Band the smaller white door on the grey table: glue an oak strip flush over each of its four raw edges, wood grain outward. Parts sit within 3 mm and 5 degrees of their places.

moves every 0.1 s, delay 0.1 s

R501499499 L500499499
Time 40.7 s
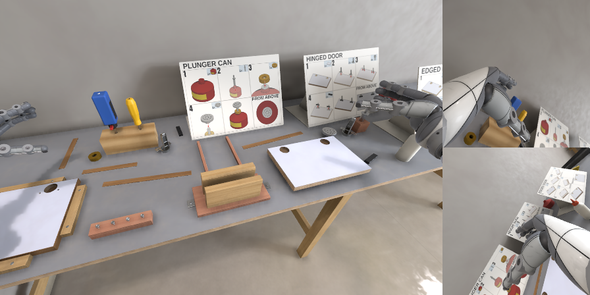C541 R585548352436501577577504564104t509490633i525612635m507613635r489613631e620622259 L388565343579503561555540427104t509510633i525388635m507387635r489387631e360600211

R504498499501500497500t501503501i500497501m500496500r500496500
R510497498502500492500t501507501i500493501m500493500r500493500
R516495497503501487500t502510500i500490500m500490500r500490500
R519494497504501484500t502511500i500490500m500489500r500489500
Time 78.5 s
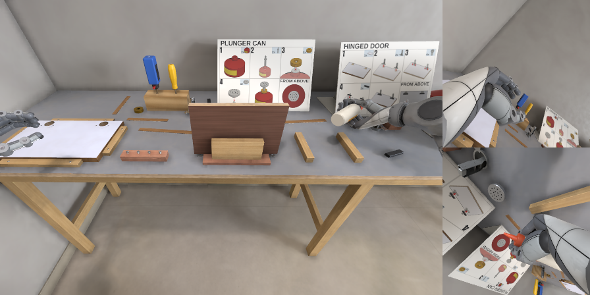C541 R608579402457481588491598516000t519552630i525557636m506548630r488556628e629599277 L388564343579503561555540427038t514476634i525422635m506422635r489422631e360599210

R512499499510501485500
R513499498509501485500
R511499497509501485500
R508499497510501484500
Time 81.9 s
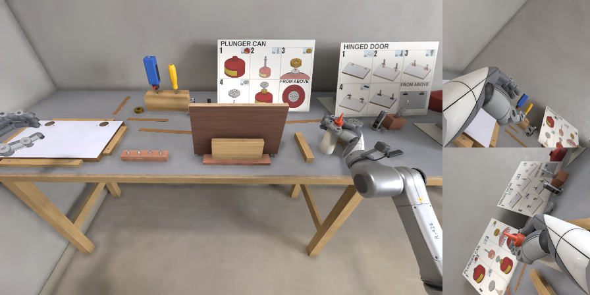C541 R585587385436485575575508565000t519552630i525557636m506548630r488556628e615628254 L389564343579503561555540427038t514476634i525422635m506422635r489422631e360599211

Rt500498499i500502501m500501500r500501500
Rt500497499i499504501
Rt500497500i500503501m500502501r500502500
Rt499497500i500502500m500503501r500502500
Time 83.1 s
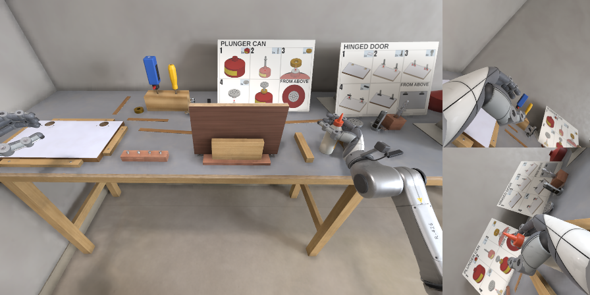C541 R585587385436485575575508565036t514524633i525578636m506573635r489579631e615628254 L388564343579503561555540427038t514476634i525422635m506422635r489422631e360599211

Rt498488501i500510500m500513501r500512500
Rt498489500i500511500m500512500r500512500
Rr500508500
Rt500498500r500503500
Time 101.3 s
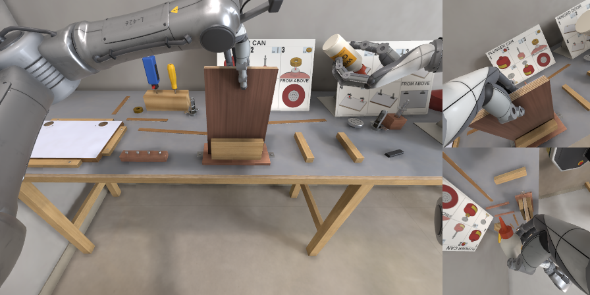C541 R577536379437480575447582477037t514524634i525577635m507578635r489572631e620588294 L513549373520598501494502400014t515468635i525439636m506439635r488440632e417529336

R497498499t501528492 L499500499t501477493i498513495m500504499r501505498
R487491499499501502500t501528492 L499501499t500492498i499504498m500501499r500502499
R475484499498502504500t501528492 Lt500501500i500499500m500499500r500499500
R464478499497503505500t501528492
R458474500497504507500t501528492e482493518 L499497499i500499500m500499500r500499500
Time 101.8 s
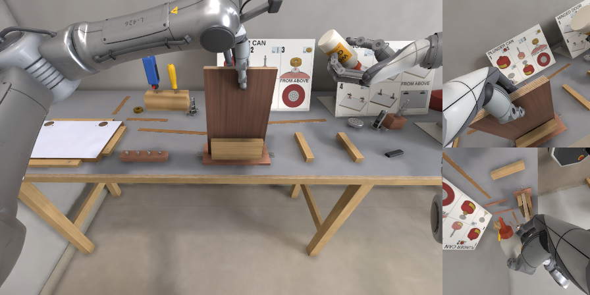C541 R572533379438479576444579476037t514524634i525577635m507578635r489572631e618587296 L513549373520598501494502400016t515470635i524438635m507438635r488440632e416529336

R456472499497505507500t501528492e479492520 L499483499t500500499i500499500m500498500r500499500
R455473499496505507500t501528492m499488496 L496472499501500499500t500502500i500497500m500497500r500497500
R454474498496504508500t501528492 L480479499505500498500t499505499i500491499m500492500r500492500
R452477498497504508500t501528492 L463495500509500497500t499506500i500489500m500489501r500488499
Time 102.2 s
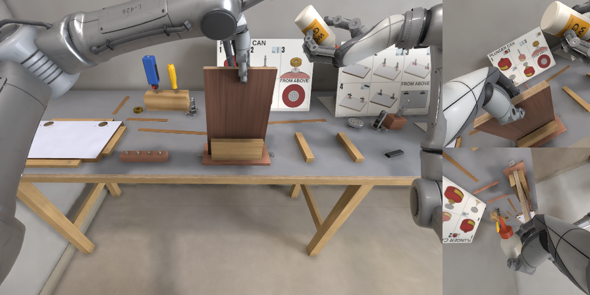C541 R556524380446478581436573476037t514524634i525577635m507578635r489572631e610583304 L513545373520598501494502400018t515471634i525436636m507437635r488438632e417526335

R449481499497504508500t501528492e474493518 L453511502510501495500t499507500i500488500m500488501r500491499
R449485499496504508500t501528492e471494518 L450521503510501495500t499506500i500490500m500489500r500487500
R449489499496505508500t501528492e471496516 L450525504509500496500
R450492499496505509500t501528492e471497514 L452523505508500496500
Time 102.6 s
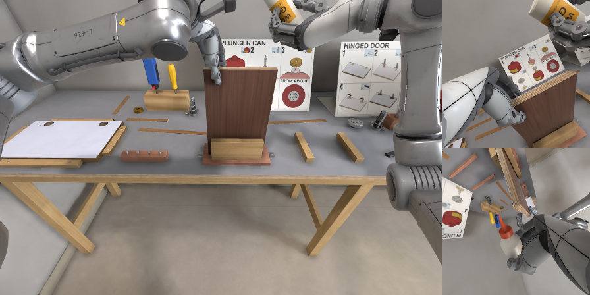C541 R536515380454477586426563477037t514524634i525577635m506578635r489572631e600579312 L497545374525596513494515401038t514478634i525424636m507424636r488427631e396533328

R450496499496505509500t501528492e468500513 L452520508506501496500
R449500499496505508500t501528492e465502512 L451518512503501497500t500499500
R449502499496505508500t501528492 L451515515500500498500t500498500
R450504499496505509500t501528492 L452513518497500498500
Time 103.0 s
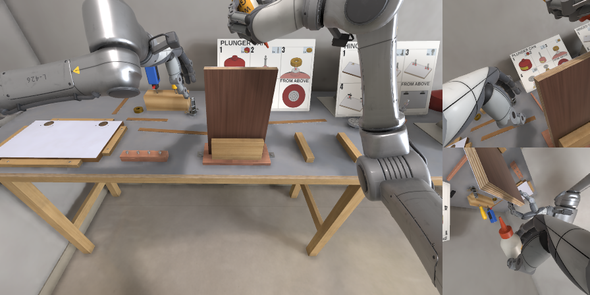C541 R514512381465478591416551480037t514524634i525577635m506578635r489572631e586578318 L476554378531592523494526404046t513481634i525420635m507419635r488419632e375543313

R451505499496505509500t501528492 L453510520495500498500
R454505499496504508500t501528492e468500506 L453508522495500499500e483494478
R463503499497503506500t500528492e482494505 L453507522494500499500e487492483
R474502498498503504500t500528492e492490504 L453507522494500499500
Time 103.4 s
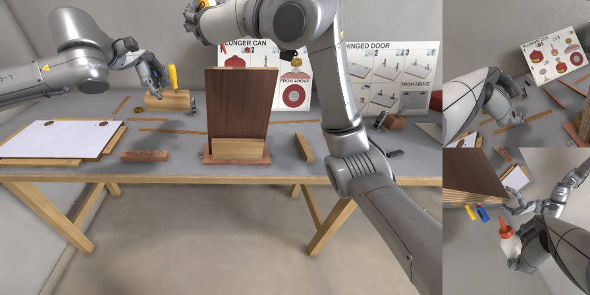C541 R490514381476480595408537484037t514524634i525577635m506578635r489572631e572579321 L452561388534592518494521402044t514479634i525420635m507419635r488419632e365542301

R488501499t500528492e498494502 L453507523494500499500
R498500499499500501500t500528492e500499500 L454508523494500499500
Rt500528492 L454507522494499500500
Rt500528492 L456507520494499500500
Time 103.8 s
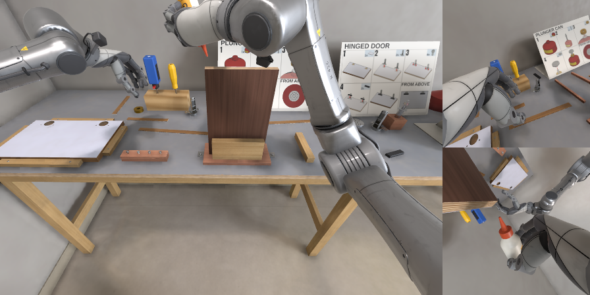C541 R482515381479482596407533486037t514524634i525577635m506578635r489572631e569576323 L431565398536593508494511401044t514479634i525420635m507419635r488419632e362540296

R501499499t500528492 L465506516496500500500
Rt500528492 L475503511497500500500
Rt500528492 L487501505
Rt500528492
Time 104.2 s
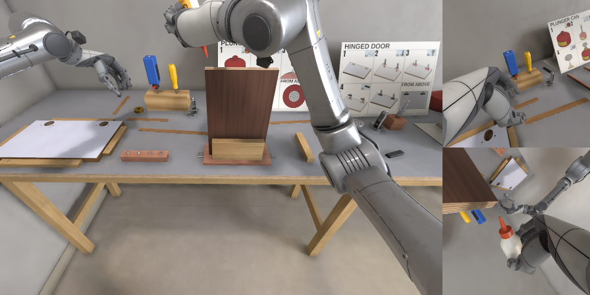C541 R483516381479482596407533486037t514524634i525577635m506578635r489572631e570576322 L415568405537593500494503400044t514479634i525420635m507419635r488419632e363541298

Rt500528492
Rt500528492
Rt500528492
Rt500528492
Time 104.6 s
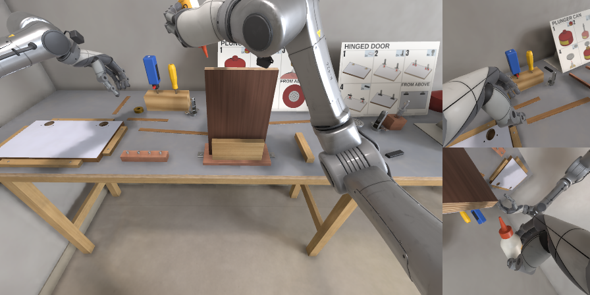C541 R483516381479482596407533486037t514524634i525577635m506578635r489572631e569576322 L414568406537593500494503400044t514479634i525420635m507419635r488419632e363541298

Rt500528492 L501498499
R502499498t500528492
Rt500528492
Rt500528492
Rt500528492
Rt500528492
Rt499528492 Lt500501500i500498501m500501500
Rt499528492 Lt499507501i499490502m499510496r500506498
Rt499528492 Lt497518501i496482502m499526478r499522486
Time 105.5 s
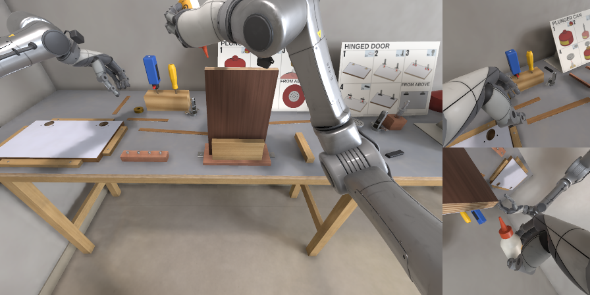C541 R483516381479482596407533486037t514524634i525577635m506578635r489572631e570576322 L414568406537593500494503400044t514479634i525419635m507419635r488419632e363541298

Rt499528492 Lt496524500i495474499m500532456r500535465
Rt499528492 Lt497523498i494480498m501523455r501530449
Rt499528492 Lt498515498i495487497m501508472r502516458
Rt499528492 Lm501500487r501504478
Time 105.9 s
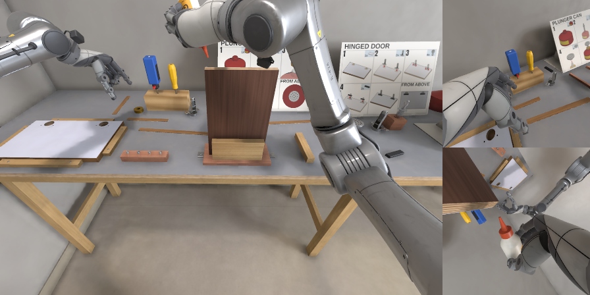C541 R483516381479482596407533486037t514524634i525577635m506577635r489572631e570576322 L414568406537593500494503400064t510502635i520393636m506452595r488454598e363541298

Rt499528491 Lm500500494r501501493
Rt499528492m501489496 Lt500501500m500500496r500499495
Rt499528492
Rt499528492
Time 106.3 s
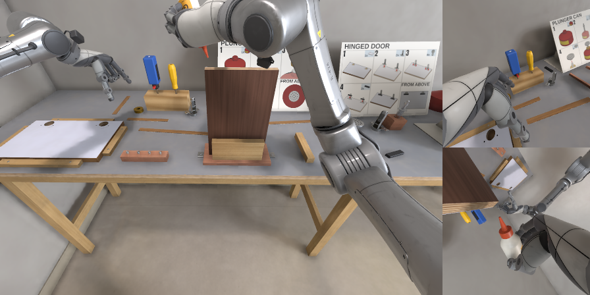C541 R483516381479482596407533486037t514524634i525577635m506578635r489572631e570576322 L414568406537593500494503400073t509510633i516388634m507453581r489457574e363541298

R501500499t499528492 Lt501497501i500506501
R499505498t499528492 Lt501494501i500509501
R498510498t499528492 Lt502491501i500511501
R497512498501500500500t499528491 Lt502490500i500511500
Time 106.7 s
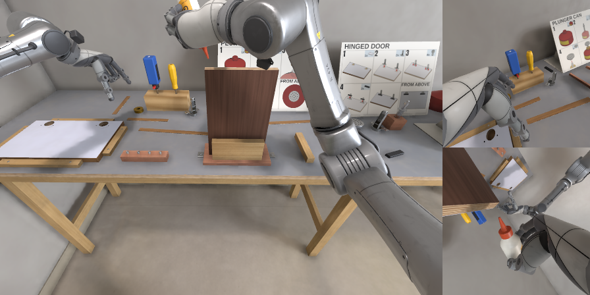C541 R483516381479482596407533486037t514524634i525576635m507578635r489572631e570577322 L414568406537593500494503400070t509509633i516392635m507453581r489456572e363541298

R499511498t499528491 Lt502491499i500511497
R507506498t499528492 Lt502491499i500511494
R516501498t499528492 Lt502491496i500510491
R519499499t499528492 Lt502490493i500509491
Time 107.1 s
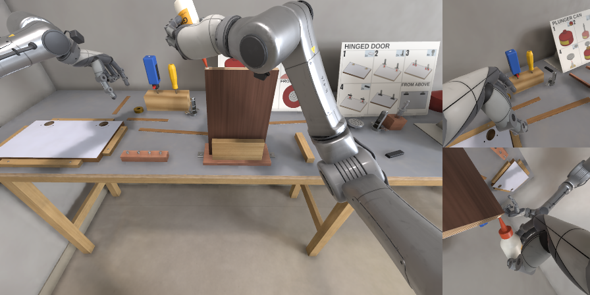C541 R483522381479481596407533486037t514524634i525577635m507578635r489572631e571581321 L414568406537593500494503400048t511495633i517409633m507453581r489456572e363541298

R519499499t499528491 Lt502490490i500510494
R519499498t499528491 Lt503490492i501510497
R519499499t499528491 Lt502490495i501509499
R518499499t499528492 Lt502492498
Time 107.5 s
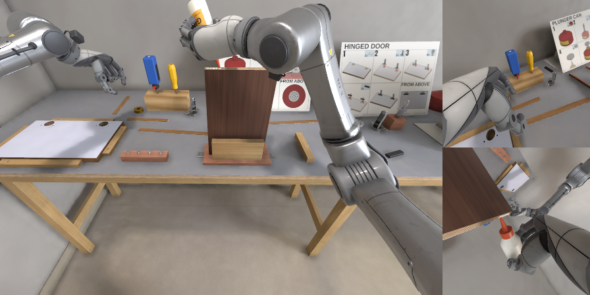C541 R491522381479481596407533486037t514524634i525576635m507578635r489572631e576583319 L414568406537593500494503400029t514482624i517421624m507453581r489456572e363541298

R519498499t499528492
R519498499t499528492 Lt501496500
R519499498t499528492 Lt499506502i500501500
R519499498t499528492 Lt500499499i501506498m500500498r500500498
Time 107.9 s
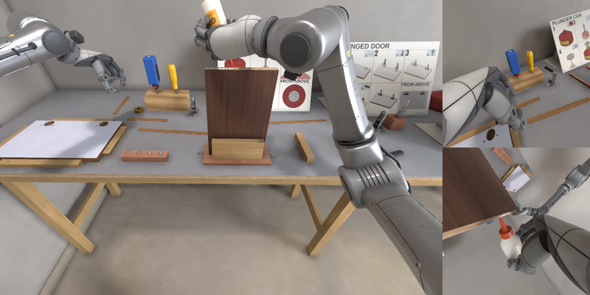C541 R498522381479481596407533486037t514524634i525576635m507578635r489572631e582584318 L414568406537593500494503400018t516474622i518427623m507453580r489456572e363541298

R518499499t499528492 L501500501t500498500i499500500m500500499r500501500
R518499499t499528492 L503505511t501495499i500501500r500501500
R518499499t499529492m499489497 L505511521t500492499i500503499m500500498r500500498
R519499500t500529492 L507517530t500498500i500498500m500500501r500499500
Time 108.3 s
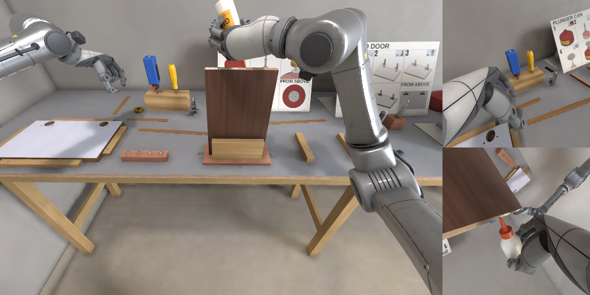C541 R506522381479481596407533486037t514524634i525576635m507577635r489572631e587585316 L414569409537593500494503400017t516474622i518428623m507453579r489457571e365542301

R519499499t500529491 L508521535
R519499498t500528491 L508527533r500500502
R519499498t500528491m500489496 L507532526
R518498498t499528492 L504536515
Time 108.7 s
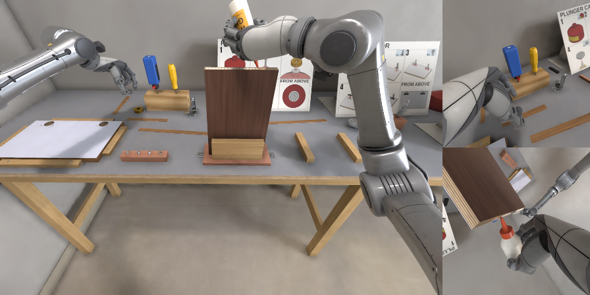C541 R514522381479481596407533486037t514524634i525576635m506578635r489572631e593586313 L417579423537593499494502400015t516471622i518427623m507453580r489456571e374549313

R518498499t499528492 L502538506e506516505
R518499499t499528492 L500532501e503513503
R519496499t499528491 L500521499
R520486498t499528491 L501510498
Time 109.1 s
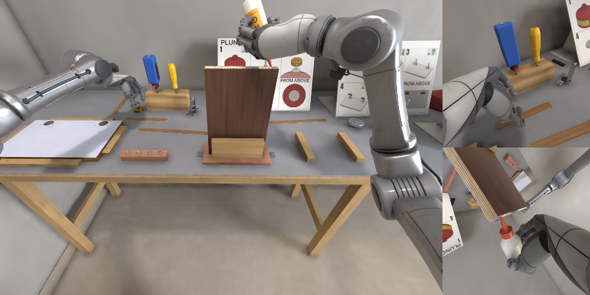C541 R522521381479481596407533486037t514524634i525576635m507577635r489572631e597586311 L418594427537593500494502400015t516471622i518427623m507453580r489457572e377555315

R522480499500500499500t499528491 L501503498
R533487502500500496500t499528492
R544499505501501494500t499528492
R550507506502501493500t499528492 L502498499
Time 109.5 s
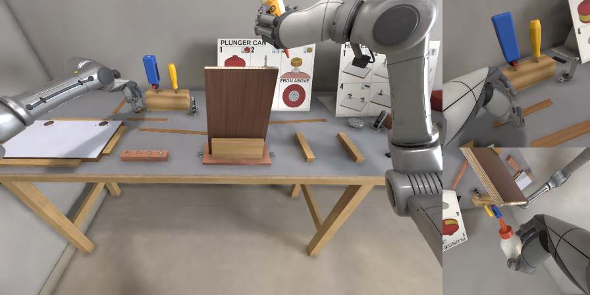C541 R533516382478482596408536486037t514524634i525576635m507577635r489572631e604582309 L418598427537593500494503400015t516471622i518427623m507453580r489457572e377557315

R550510506501501493500t499528492
R549511507501501493500t499528492
R548511507501501492500t500528492
R547511507501502492500t500529492
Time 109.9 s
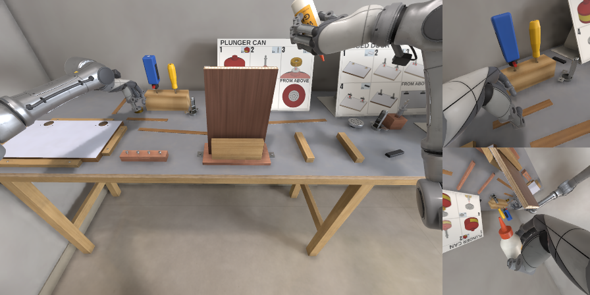C541 R554520385477483596412546487037t514524634i525576635m507577635r489572631e614583302 L418598428537593500494503400015t516471622i518427623m507453580r489457572e377557315

R544510506501502493500t500529492e512502488
R535508504501501495500t500529492
R524506502500501496500t500529491
R512502501t500529491
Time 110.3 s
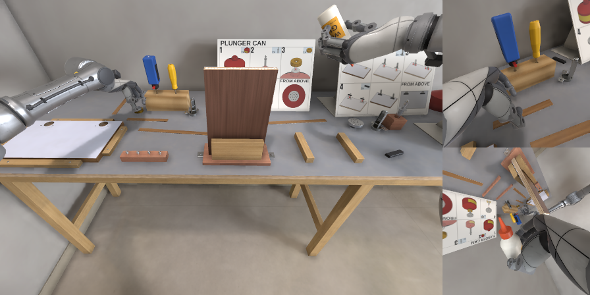C541 R572526388476483596417555489037t514524634i525576635m507577635r489572631e621584296 L418598428537593500494503400015t516471622i518427623m507453580r489457572e376557315

Rt500529491
Rt500528491
Rt499528491
Rt499528491
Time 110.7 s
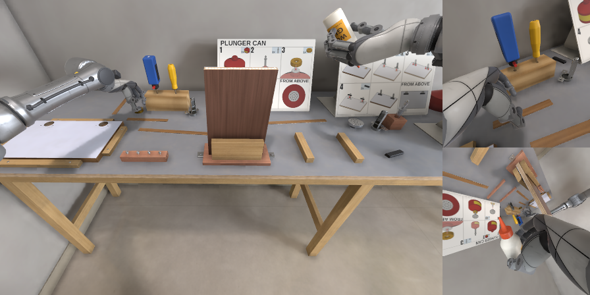C541 R576526388477484596418557489037t514524634i525576635m507577635r489572631e622583295 L418598428537593500494503400015t516471622i518427623m507453580r489457572e377557315

Rt499528492
Rt499528492 L501507498
Rt499528492 L502519498
Rt499528492 L502527497
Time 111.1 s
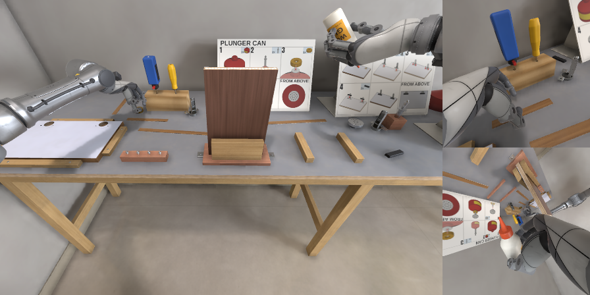C541 R575526389477484596418557489037t514524634i525576635m507577635r489572631e622583295 L418599427537593500494503400015t516471622i518427623m507453580r489457572e376558315

Rt499528492 L502528497500500501500
Rt499528492 L502522497
Rt500528492 L501515498
Rt500528492 L501507499
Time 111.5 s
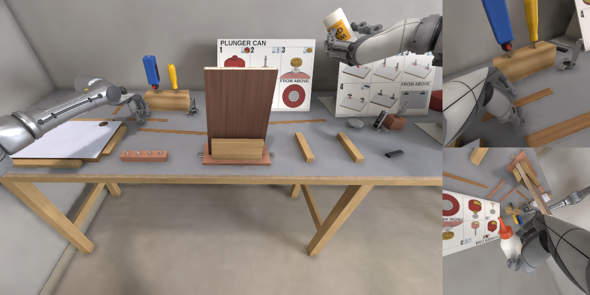C541 R575526388477484596418557489037t514524634i525576635m507577635r489572631e622583295 L418612427536593500494503400015t516471622i518427623m507453580r489457572e377563315

Rt500528492 L500502499
Rt500528492
Rt500528492
Rt500528492
Rt500528492 Lt500497500i500503500
Rt500528492 Lt501496500i500504500
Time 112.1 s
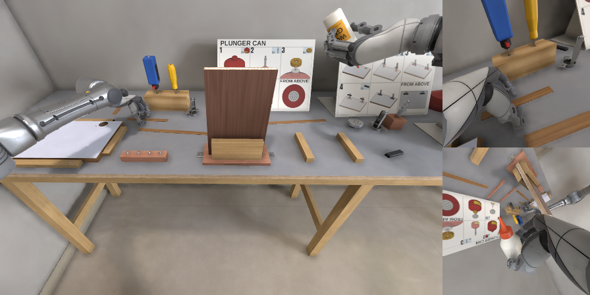C541 R575526389477484596418557489037t514524634i525576635m507577635r489572631e622583295 L418613427536593500494503400015t516471622i518427623m507453580r489457572e377565315

Rt500528492
Rt500528492 Lt500496501i500504501
Rt500528492 Lt500496501i500504501
Rt500528492 Li501505500
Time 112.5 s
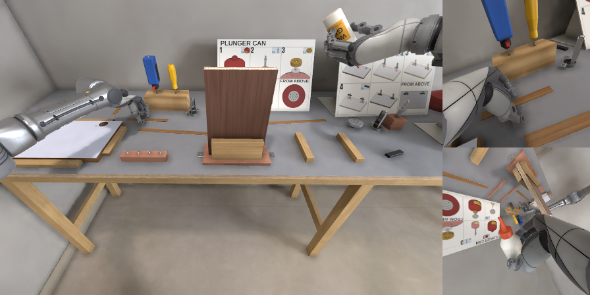C541 R575526389477484596418557489037t514524634i525576635m507577635r489572631e622583295 L418613427536593500494503400009t517467622i518431624m507453580r489457572e377565315

Rt500528492 Lt501495500i501506500
Rt500528492 Lt501495500i501506500
Rt500528492 Li501505500
Rt500528492 Lt500498499i500502498
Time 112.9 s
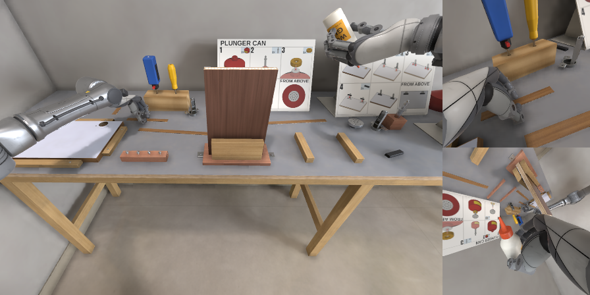C541 R575526389477484596418557489037t514524634i525576635m507577635r489572631e622583295 L418613427536593500494503400003t517464623i519435625m507453580r489457572e377565315

Rt500528492 L501501498t500496498i500504497m500500497r500500497
Rt500528492
Rt500528492 L500499499t501495499i501506498m500500496r500500497
Rt500528492 L500497499m500500497r500500497
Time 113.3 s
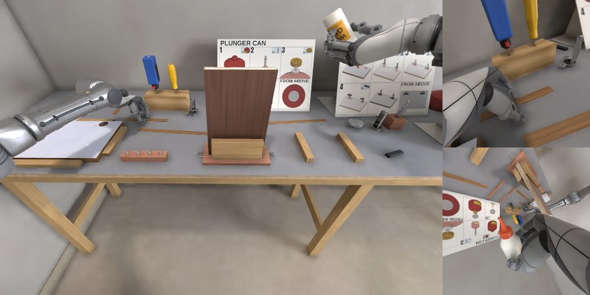C541 R575526389477484596418557489037t514524634i525576635m507577635r489572631e622583295 L419613427536593500494503400004t517464622i518435624m507453578r489457569e377565315

Rt500528492 L500494499
Rt500528492 L500491498t500496499i500504499m500500497r500499497
Rt500528492 L501488498
Rt500528492 L501485499
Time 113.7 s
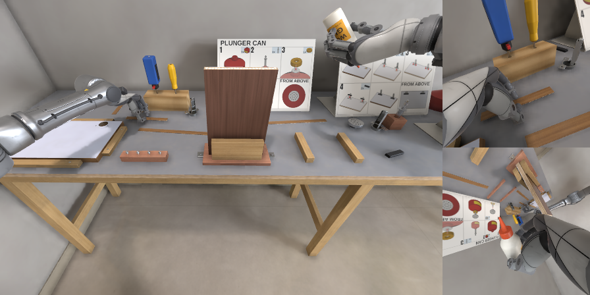C541 R575526389477484596418557489037t514524634i525576635m507577635r489572631e622583295 L418611427536593500494503400003t517464623i519435624m507453574r489456566e377564315

Rt500528492 L501482499
Rt500528492 L500481498
Rt500528492 L500485498
Rt500528492 L500492499
